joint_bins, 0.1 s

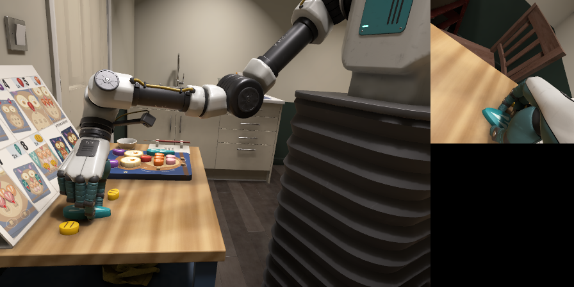R joints 36 6 60 40 -82 -70, 563 -188 16, 0 0 -100, 41 91 0, 12, tips 15 28 124, 15 67 125, 7 44 74, -10 40 66, -22 39 60. Torso joints 454. Base. Camera 595 309 305, -49 -83 -28, -87 48 9

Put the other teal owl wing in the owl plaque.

127 128 137 128 122 133 0 128 128 128 128 128 128 128 128 128 128 128 128 128 128 128 128 128 128 128
